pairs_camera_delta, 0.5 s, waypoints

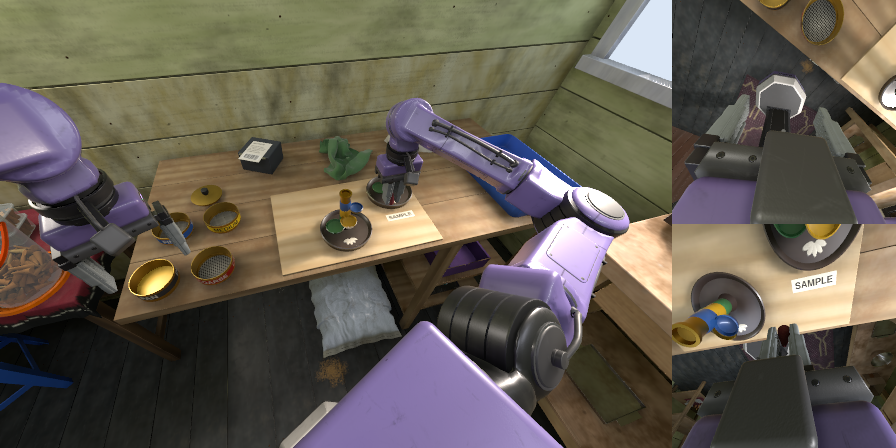R 145 -71 672, -1 65 76, 97 -19 17, 17. L -288 58 390, -1 65 76, 77 -48 42, 94. Camera 604, 1 -65 -76

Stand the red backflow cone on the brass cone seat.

R: position x=-109 y=-34 z=-36 rotation rx=-0.1 ry=-0.2 rz=+0.5 grip=-3 | L: position x=+0 y=+0 z=+0 rotation rx=+0.1 ry=+0.0 rz=+0.0
